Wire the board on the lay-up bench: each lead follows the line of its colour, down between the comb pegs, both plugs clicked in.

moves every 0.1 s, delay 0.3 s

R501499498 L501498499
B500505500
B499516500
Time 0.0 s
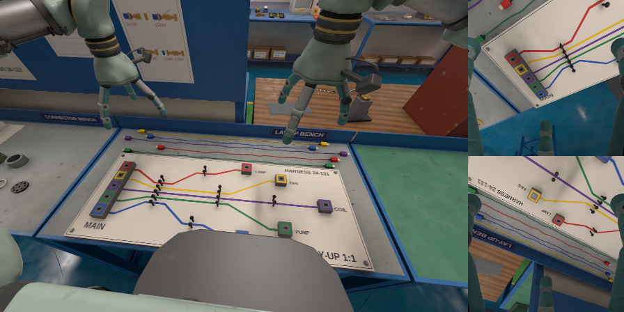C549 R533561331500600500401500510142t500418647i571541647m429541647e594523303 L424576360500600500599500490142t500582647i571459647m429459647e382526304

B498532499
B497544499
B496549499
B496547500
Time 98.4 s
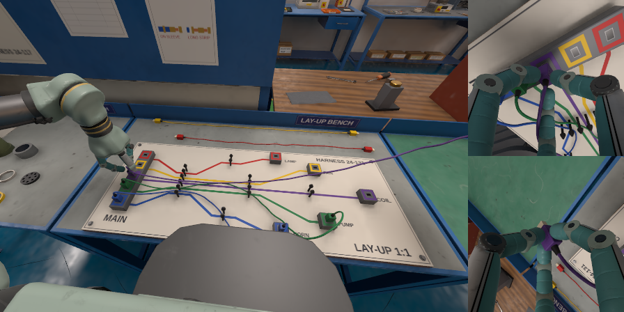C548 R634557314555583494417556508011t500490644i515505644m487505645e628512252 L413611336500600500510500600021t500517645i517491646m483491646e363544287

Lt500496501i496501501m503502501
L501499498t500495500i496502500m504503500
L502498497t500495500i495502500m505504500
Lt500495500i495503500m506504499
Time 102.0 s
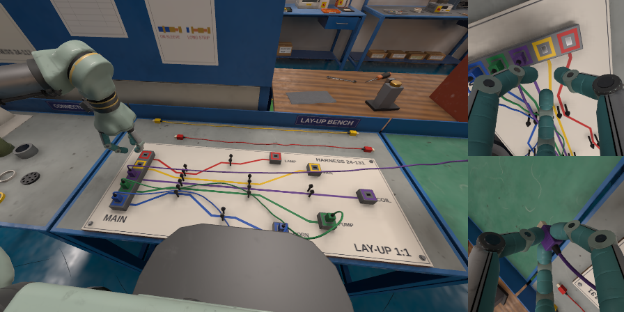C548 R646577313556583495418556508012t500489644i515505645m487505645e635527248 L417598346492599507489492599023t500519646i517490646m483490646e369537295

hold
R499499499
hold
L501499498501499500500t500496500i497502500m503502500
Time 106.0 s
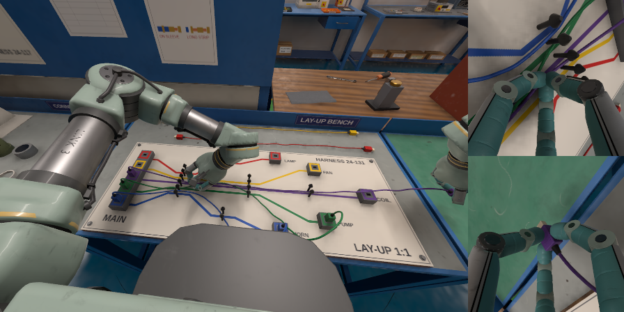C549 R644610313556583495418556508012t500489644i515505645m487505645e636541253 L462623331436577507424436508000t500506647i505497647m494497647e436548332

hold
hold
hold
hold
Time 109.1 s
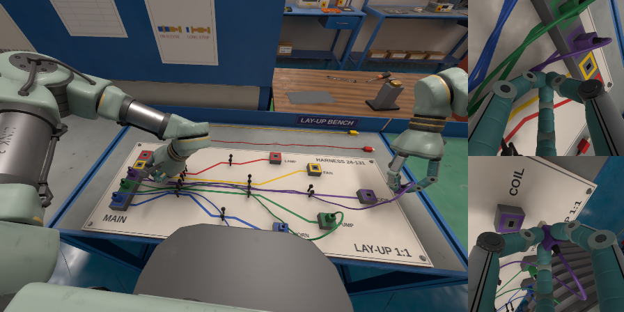C549 R602604316492584447489446416012t500489644i515505645m487505645e623535280 L433614335436577507424436508000t500506646i505497647m494497647e409537325

R496514503 Lt500489494i485509490m515508491
Lt500496498i494503497m505503497
Lt500497498i495503497m504503497
Lt500497498i495503497
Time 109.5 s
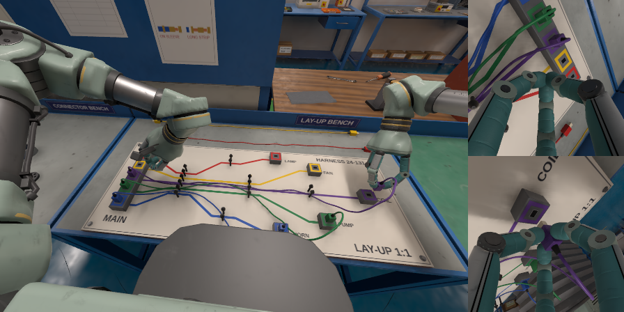C549 R597611320491582443498443418011t500489644i515505645m487505645e618539288 L434604336436577507424436508000t500506646i505497647m494497647e408529323

Li495503497m505503497
Rm519497490
hold
hold
Li495502497
R500499498
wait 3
R500501499501501501500t500502499i477495487m522495487
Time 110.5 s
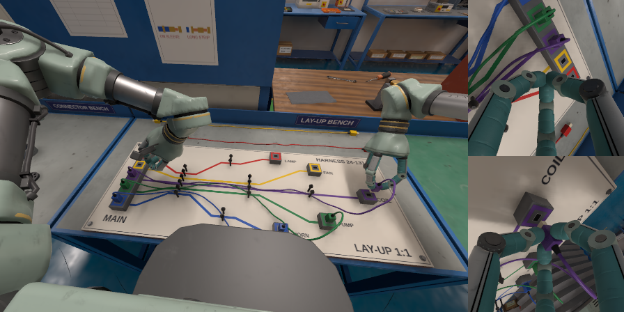C549 R597612320491582443497443418011t500489644i515505645m487505645e618540288 L434604336436577507424436508000t500508647i506496647m493497647e408529323

R500504499502502501500t500504498i476494485m524494485
R500506498502503501500i475494485
R499506497502502501500i476495486
R497505497m523494486
R496505497
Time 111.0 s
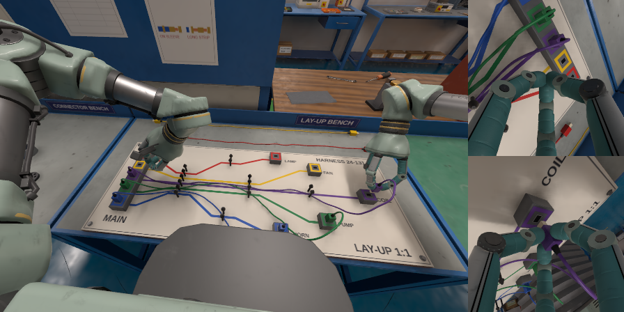C549 R597613320490582444497444417011t500490644i515505644m487505644e619541287 L434604336436577507424436508000t500508647i506496647m493497647e409529323

R497505497
R498505498
R499506499
R500507499m524495486
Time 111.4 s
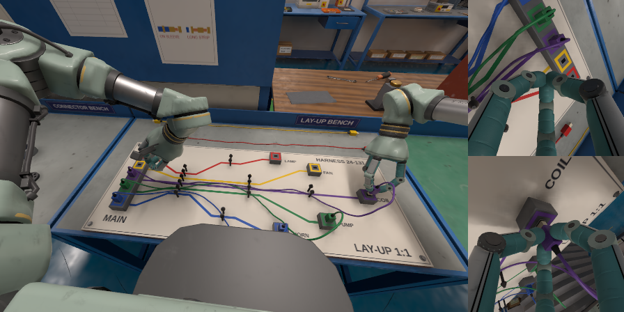C549 R597615320488583446496445417011t500490644i515505644m487505644e620542287 L434604336436577507424436508000t500508647i506496647m493497647e408529323

hold
Rt500502499
R500502498
R500500498
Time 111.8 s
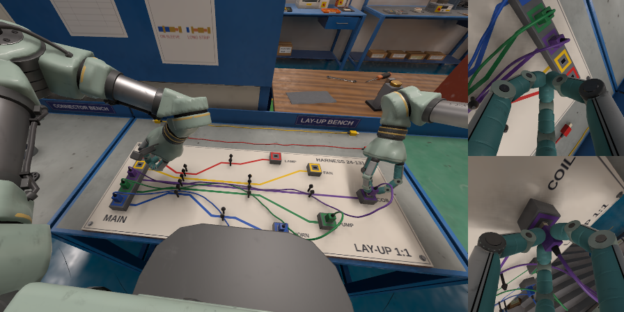C549 R597616320488583446496445417010t500491643i515506644m487505644e620543287 L434604336436577507424436508000t500508647i506496647m493497647e409529323

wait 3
R499500499t500501500i487496494m512497494
R499499499t500501500i499500500m501500500
R499497500504500499500t500499500i501501500m499501500
R499495499508500498500t500497500i502501500m499501500
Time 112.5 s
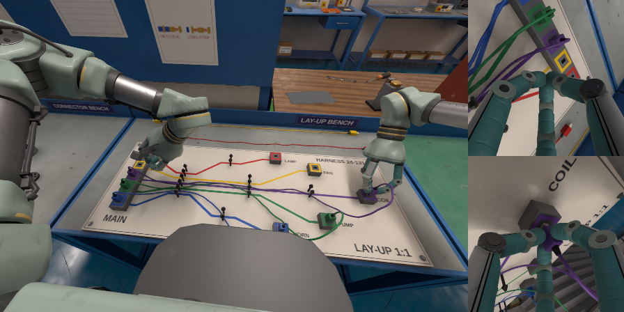C549 R597616320488583446496445417010t500491643i515506644m487505644e620543287 L434604336436577507424436508000t500508647i506496647m493497647e409529323

R499493498515501497500
R499490496521501495500
R499488494526501494500
R499486492529501494500 Lm504503497
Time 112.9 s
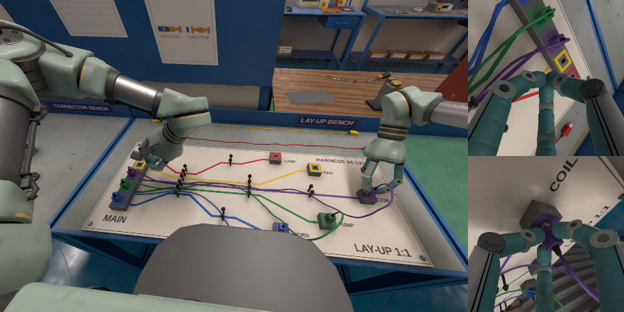C549 R596616320489586450496449414015t500489644i517507645m484506645e622543284 L434604336436577507424436508000t500508647i506496647m493497647e408529323

R498487491528501494500
R498489491526501495500
R498492493520501496500t500497501i499501500m500501500
R499494495514501497500t500496502i499501501m499501501 Lt500497498
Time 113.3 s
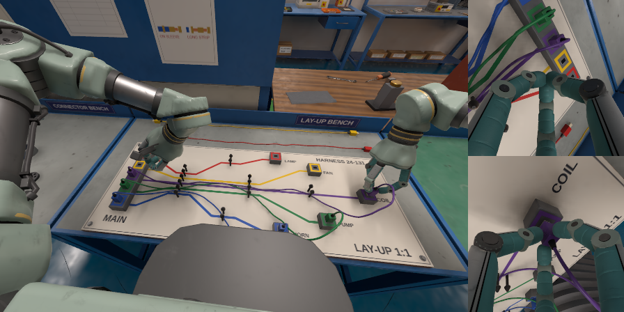C549 R597613319496598480492480402016t500488644i518507645m485507645e631542269 L434604336436577507424436508000t500508647i506496647m493497647e408529323

R499496497t500495502i499502501m498502501
Rt500495501i500502501m498503501
R499499499501500500500t500496501
R499499499i501501501m499502501
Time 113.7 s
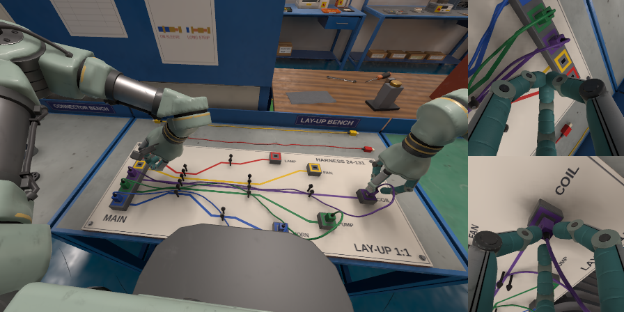C548 R596611318499600498491498400018t500485645i517508645m484507645e635543260 L434604336436577507424436508000t500508646i506496647m493497646e408529323

hold
hold
Rt500504500i496498500m504498500
hold
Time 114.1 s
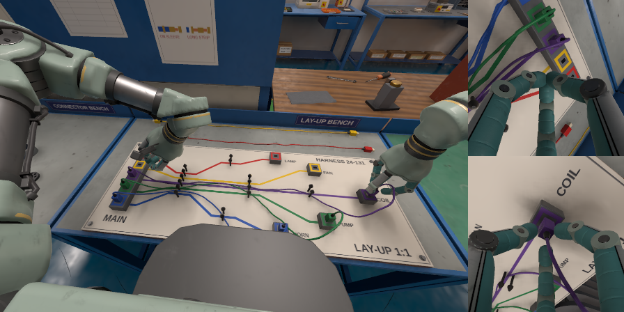C549 R596611318500600500490500400024t500480646i517510646m483510646e635544259 L434604336436577507424436508000t500508646i506496647m493497646e408529323

Rt500504500i496498500m504497500
Rt500504500i496498500m504497500
Rt500504500i496498500m504497500
Rt500504500i496497500m505498500 Lm505503498
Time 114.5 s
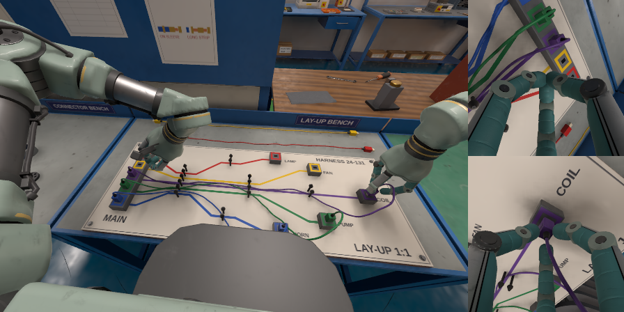C549 R596611318500600500490500400017t500484646i514508647m486508647e635544259 L434604336436577507424436508000t500508646i506496647m493497646e408529323

R499500500t500501500i498499499m502499499
R498502500t500504498i493496496m507496496
R498505501t500508496i487493492m513493492
R498507500t500511494i483490490m517491490
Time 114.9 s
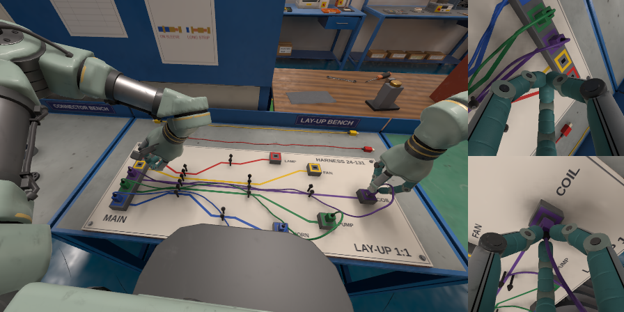C548 R596611318500600500490500400009t500488646i512507647m489506647e635544259 L434604336436577507424436508000t500508646i506496647m493497647e409529323

R499510501i483491490
R499512501
R499514501
R500516501
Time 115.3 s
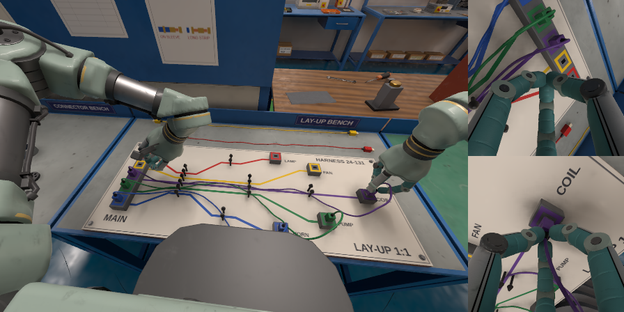C548 R596611318500600500490500400008t500490645i512506646m489505647e635544260 L434604336436577507424436508000t500508646i506496647m493497647e409529324

R500514501m517491489
hold
hold
R499512501500500500500
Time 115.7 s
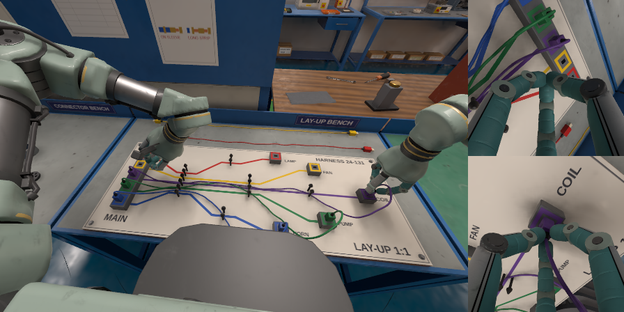C548 R596613319500600500490500400008t500491645i513506646m489506646e635545261 L434604337436577507424436508000t500508646i506496647m493497647e409529324

hold
Lt500496498
R500508500t500507496i484491492m514492492 L499496506500501500500t500498499i497501498m503502498
R500503499t500499499i493497496m505497496 L496491517500503500500t500505500i504497499m496498499
R500499499t500490501i503502500m495503500 L493486532500507500500t500513500i512493500m488494500
